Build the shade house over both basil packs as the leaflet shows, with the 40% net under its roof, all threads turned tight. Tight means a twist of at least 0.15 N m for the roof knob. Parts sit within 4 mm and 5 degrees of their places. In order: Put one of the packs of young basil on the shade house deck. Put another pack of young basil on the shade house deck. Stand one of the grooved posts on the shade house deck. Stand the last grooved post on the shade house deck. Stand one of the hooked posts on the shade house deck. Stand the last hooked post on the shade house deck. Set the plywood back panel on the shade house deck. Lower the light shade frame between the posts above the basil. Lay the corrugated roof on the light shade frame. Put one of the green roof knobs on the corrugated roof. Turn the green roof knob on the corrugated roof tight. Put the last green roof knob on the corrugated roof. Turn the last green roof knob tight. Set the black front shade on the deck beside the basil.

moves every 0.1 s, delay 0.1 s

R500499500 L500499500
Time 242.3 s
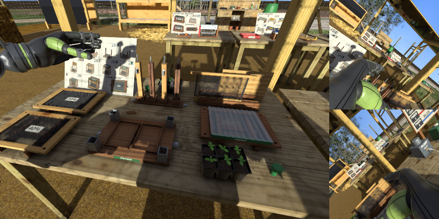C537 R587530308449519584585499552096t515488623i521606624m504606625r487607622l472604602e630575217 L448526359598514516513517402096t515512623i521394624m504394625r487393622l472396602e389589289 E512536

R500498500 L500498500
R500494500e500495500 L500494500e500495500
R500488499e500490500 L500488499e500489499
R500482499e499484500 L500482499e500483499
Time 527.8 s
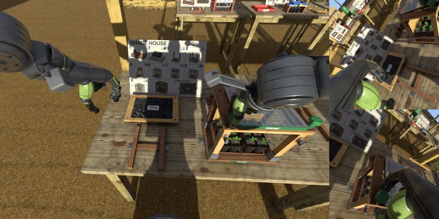C548 R548583318500600497526503596042t515518624i524575626m506575625r490540566l479539560e609512272 L459572322497600502438500421044t516483624i524424625m506424625r490460566l479461560e378518264 E502548

R500499499501452502500
R500499499501457501500
R499500500500459501500
R499500500500459502500e511524492
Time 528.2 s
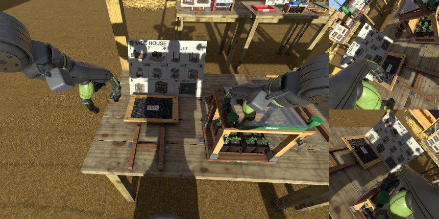C548 R548583318500600498458502591042t515518624i524575626m506575625r490540566l479539560e623525259 L459572322497600502438500421044t516483624i524424625m506424625r490460566l479461560e378518265 E502548

R499499500500459502500e508528501
R500499499500458501500e503527510
R500500498500456501500e499526517
R500500498500453501500
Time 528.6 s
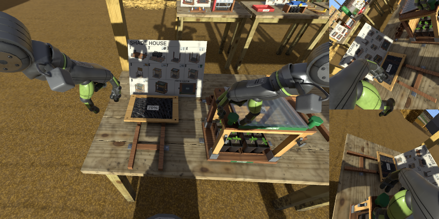C548 R547583318500600498413501549042t515518624i524575626m506575625r490540566l479539560e626536259 L459573322497600502438500421044t516483624i524424625m506424625r490460566l479461560e378518265 E502548

R499499498500449501500
R499498499500447501500
R499499499500447501500
R499500498500446501500
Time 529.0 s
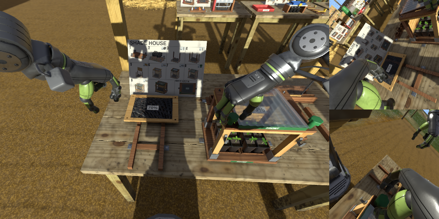C548 R547583318499600498403499476042t515518624i524575626m506575625r490540566l479539560e621541272 L459572322497600502438500421044t516483624i524424625m506424625r490460566l479461560e378518264 E502548

R500499498500447501500e470499538
R500499498500455500500e472494531
R500499499500475500500
hold
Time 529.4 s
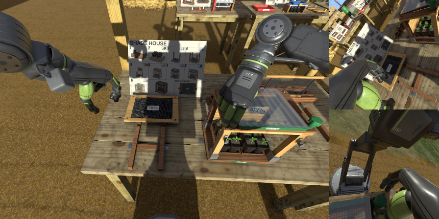C548 R547583317499600498441497419042t515518624i524575626m506575625r490540566l479539560e610542286 L459573322497600502438500421044t516483624i524424625m506424625r490460566l479461560e378518264 E502548

hold
hold
hold
Rt500504500i500496500m500496500
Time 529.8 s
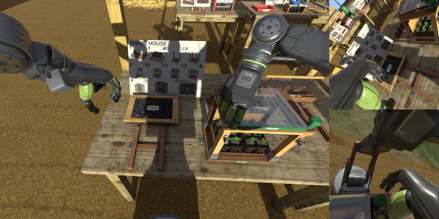C548 R547583318499600498443497418042t515518624i524575626m506575625r490540566l479539560e609541288 L459573322497600502438500421044t516483624i524424625m506424625r490460566l479461560e378518264 E502548

Rt500512500i500487500m500488500
Rt500512500i500487500m500488500
Rt500501500i499494500m500495500
Rt500503499i499501499m500502499l500500499
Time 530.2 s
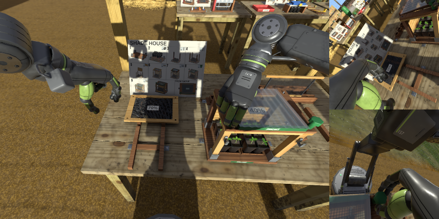C548 R547583318499600498443497418023t515525625i525564626m506564625r490540566l479539560e609541288 L459573322497600502438500421044t516483624i524424625m506424625r490460566l479461560e378518264 E502548

Rt501511497i499498498m500500498r500500497l500500497
Rt502517495i499495497m500496497l501500497
Ri499494498r500500497
R500499498500501500500t501517496i499490498m500494499r500500497l501501498
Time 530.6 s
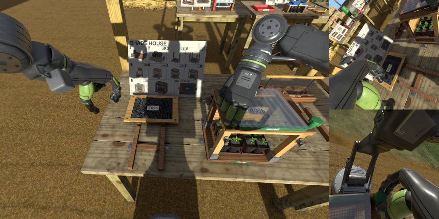C548 R547583318499600498443498418021t515528624i524565625m506563623r490540563l479539557e609541288 L459573322497600502438500421044t516483624i524424625m506424625r490460566l479461560e378518264 E502548

R499499498500517499500t501516496i499489498l500500498e509497490
R499499499501538499500r500500497l500500498
R500500500501549499500r500500497l500500498
R501500501500552499500t503518495l500501498e526499464
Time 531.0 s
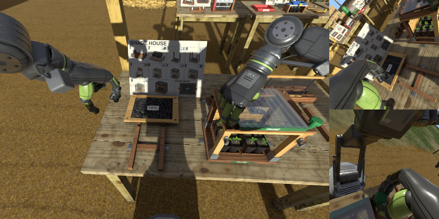C548 R547583318500600498417499445020t514527624i524564625m506561624r490540560l479540554e613541282 L459573322497600502438500421044t516483624i524424625m506424625r490460566l479461560e378518264 E502548

R500501502500552499500
R500501502500552499500t504517495r500501498l500501498
R500500501500549499500
R500501501501546499500e511496475
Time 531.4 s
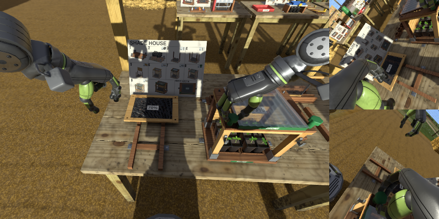C548 R548583320500600498402500519020t513527624i524563625m506561624r491541557l478541552e623540268 L459572322497600502438500421044t516483624i524424625m506424625r490460566l479461560e378518265 E502548

R499501501501545499500t505518495r499501499l500501499
R499500500500543499500
R499500499500542499500
R499500499500542498500t506518495r500502500e495486506
